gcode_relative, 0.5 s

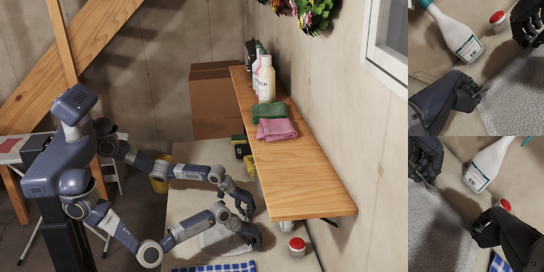R 669 -94 20, 2 0 -100, 98 20 2, 1, tips 17 45 121, 21 61 125, 4 60 125, -13 56 122, -28 58 109. L 670 98 21, 2 -1 -100, -98 18 -2, 3, tips 16 -43 122, 20 -62 125, 4 -60 125, -13 -56 122, -28 -58 109. Base. Camera 560 -1302 1170, -3 89 -46, 100 -2 -9

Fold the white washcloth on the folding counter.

T1 G91 G1 X-35.4 Y1.7 Z55.6 A0.9 B-1.5 C0.0 S0.0
T1 M100 (thumb) 0.1 1.4 -0.5
T2 G91 G1 X-36.2 Y5.0 Z57.1 A-0.7 B-1.5 C0.0 S0.0
T2 M100 (thumb) -0.3 -1.7 -0.6
T2 M100 (index) 0.5 1.2 -0.6
T2 M100 (middle) 0.5 1.4 0.1
T2 M100 (ring) 0.0 1.1 0.1
T2 M100 (little) -0.1 1.0 0.0
